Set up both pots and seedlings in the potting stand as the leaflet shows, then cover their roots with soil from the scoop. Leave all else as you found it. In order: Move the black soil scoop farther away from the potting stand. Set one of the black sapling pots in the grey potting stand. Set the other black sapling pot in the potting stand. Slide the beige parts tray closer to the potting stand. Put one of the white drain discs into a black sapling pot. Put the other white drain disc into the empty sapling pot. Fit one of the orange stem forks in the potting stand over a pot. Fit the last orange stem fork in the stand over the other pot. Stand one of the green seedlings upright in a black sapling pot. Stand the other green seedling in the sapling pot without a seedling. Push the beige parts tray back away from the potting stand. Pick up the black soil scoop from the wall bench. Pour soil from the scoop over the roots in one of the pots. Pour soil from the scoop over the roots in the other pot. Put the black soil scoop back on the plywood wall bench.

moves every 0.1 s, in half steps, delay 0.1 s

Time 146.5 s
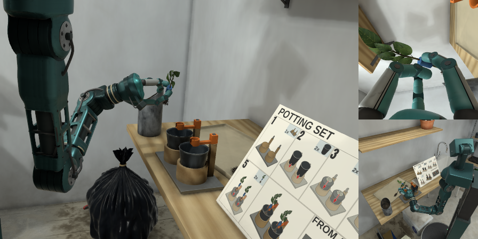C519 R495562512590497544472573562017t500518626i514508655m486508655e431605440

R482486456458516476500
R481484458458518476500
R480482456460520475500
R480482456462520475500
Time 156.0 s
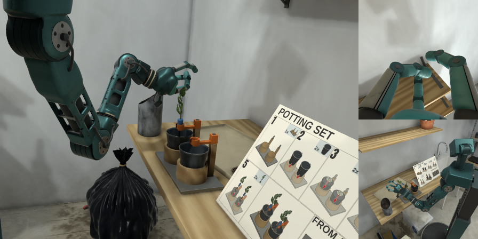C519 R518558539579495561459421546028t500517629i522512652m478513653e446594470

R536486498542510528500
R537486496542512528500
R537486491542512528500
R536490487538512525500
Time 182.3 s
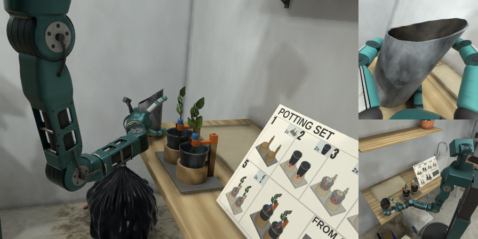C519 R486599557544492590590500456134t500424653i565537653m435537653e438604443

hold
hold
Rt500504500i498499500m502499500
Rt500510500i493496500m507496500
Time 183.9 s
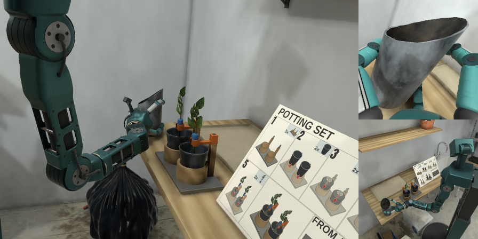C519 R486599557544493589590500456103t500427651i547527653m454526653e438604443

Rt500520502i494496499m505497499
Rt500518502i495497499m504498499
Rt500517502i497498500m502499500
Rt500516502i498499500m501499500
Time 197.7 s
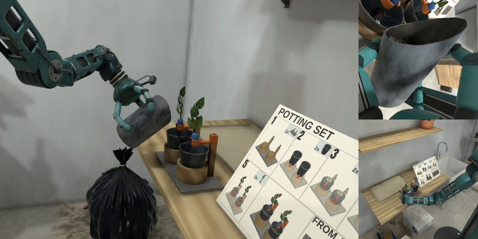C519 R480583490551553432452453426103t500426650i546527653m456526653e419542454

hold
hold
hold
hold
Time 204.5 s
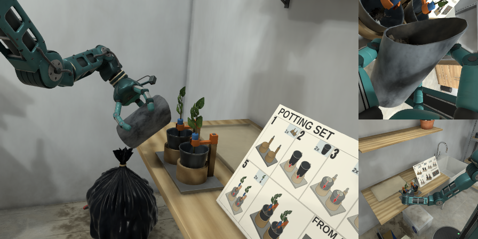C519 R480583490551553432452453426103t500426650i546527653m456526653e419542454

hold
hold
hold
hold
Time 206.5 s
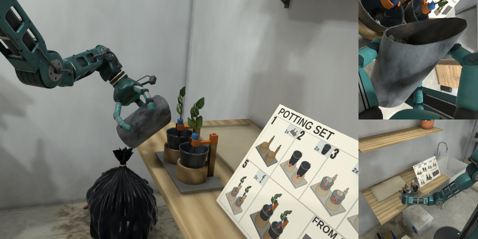C519 R480583490551553432452453426103t500426650i546527653m456526653e419542454

hold
hold
hold
hold
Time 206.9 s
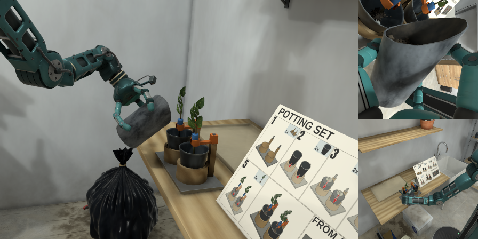C519 R480583490551553432452453426103t500426650i546527653m456526653e419542454

hold
hold
hold
hold
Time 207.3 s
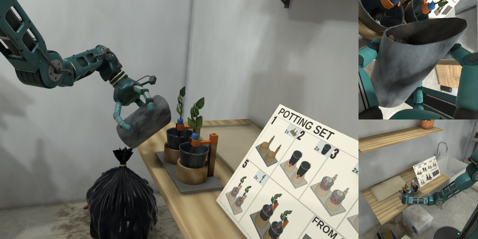C519 R480583490551553432452453426103t500426650i546527653m456526653e419542454

hold
hold
hold
hold
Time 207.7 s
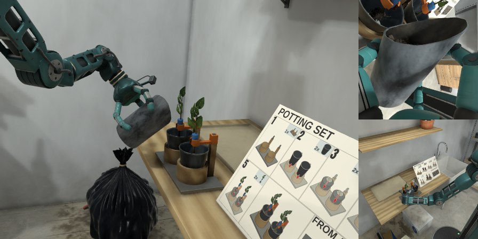C519 R480583490551553432452453426103t500426650i546527653m456526653e419542454

hold
hold
hold
hold
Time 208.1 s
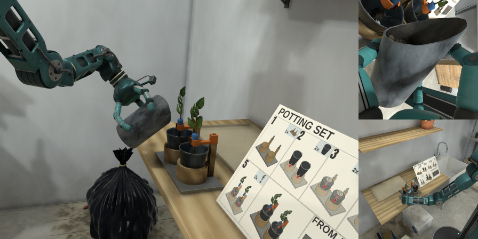C519 R480583490551553432452453426103t500426650i546527653m456526653e419542454

hold
hold
hold
hold
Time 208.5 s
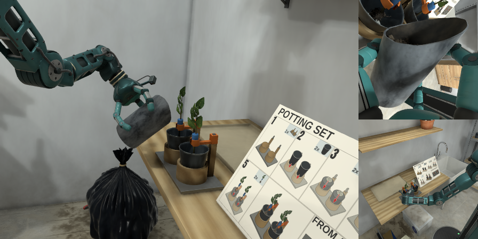C519 R480583490551553432452453426103t500426650i546527653m456526653e419542454

hold
hold
hold
hold
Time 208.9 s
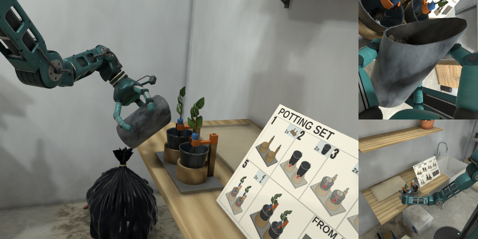C519 R480583490551553432452453426103t500426650i546527653m456526653e419542454

hold
hold
hold
hold
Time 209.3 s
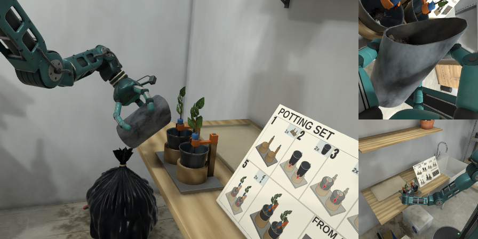C519 R480583490551553432452453426103t500426650i546527653m456526653e419542454

hold
hold
hold
hold
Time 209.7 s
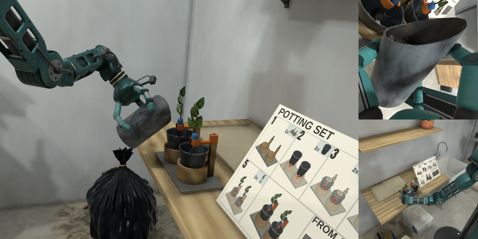C519 R480583490551553432452453426103t500426650i546527653m456526653e419542454

hold
hold
hold
hold
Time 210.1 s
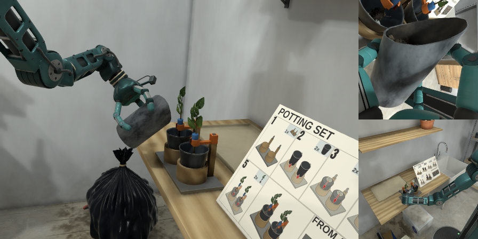C519 R480583490551553432452453426103t500426650i546527653m456526653e419542454

hold
hold
hold
hold
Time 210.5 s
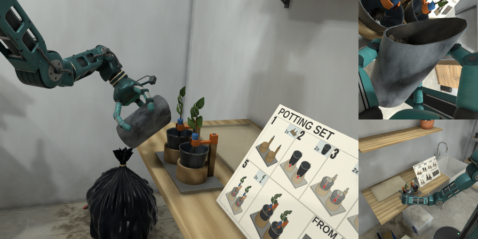C519 R480583490551553432452453426103t500426650i546527653m456526653e419542454

hold
hold
hold
hold
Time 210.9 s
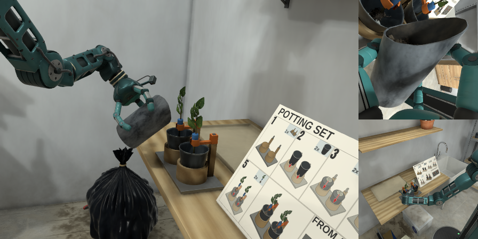C519 R480583490551553432452453426103t500426650i546527653m456526653e419542454

hold
hold
hold
hold
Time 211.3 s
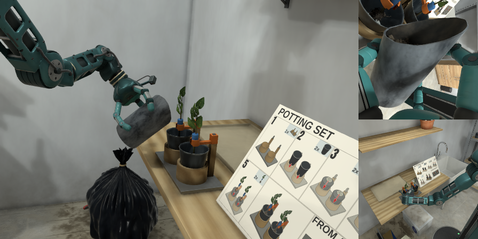C519 R480583490551553432452453426103t500426650i546527653m456526653e419542454

hold
hold
hold
hold
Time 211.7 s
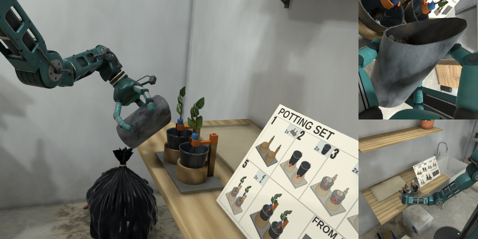C519 R480583490551553432452453426103t500426650i546527653m456526653e419542454

hold
hold
hold
hold
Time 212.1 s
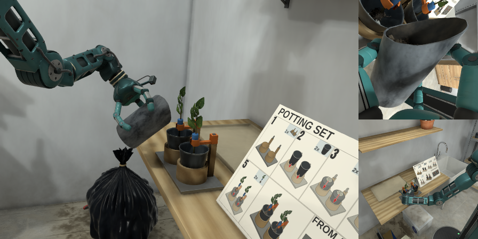C519 R480583490551553432452453426103t500426650i546527653m456526653e419542454

hold
hold
hold
hold
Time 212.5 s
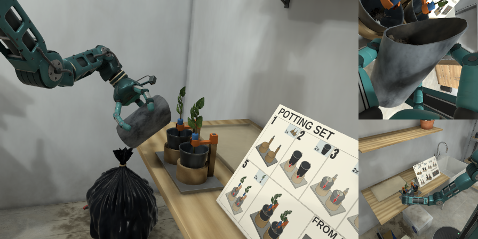C519 R480583490551553432452453426103t500426650i546527653m456526653e419542454

hold
hold
hold
hold
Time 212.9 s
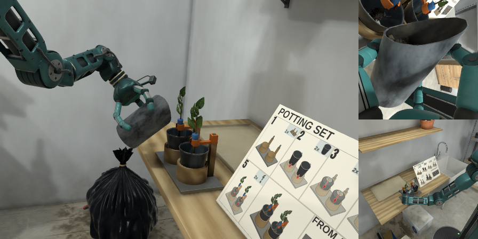C519 R480583490551553432452453426103t500426650i546527653m456526653e419542454

hold
hold
hold
hold
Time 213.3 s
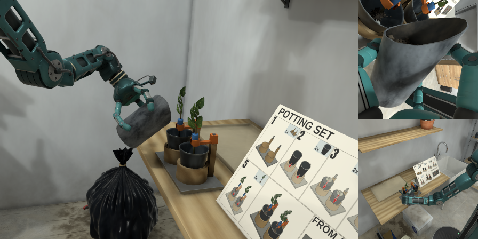C519 R480583490551553432452453426103t500426650i546527653m456526653e419542454

hold
hold
hold
hold
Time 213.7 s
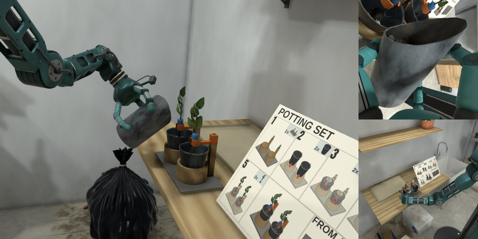C519 R480583490551553432452453426103t500426650i546527653m456526653e419542454

hold
hold
hold
hold
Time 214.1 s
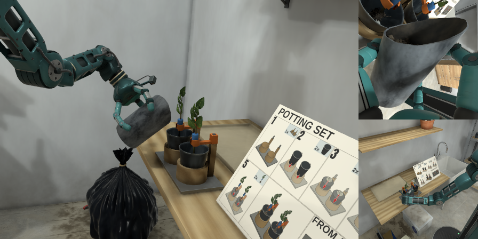C519 R480583490551553432452453426103t500426650i546527653m456526653e419542454

hold
hold
hold
hold
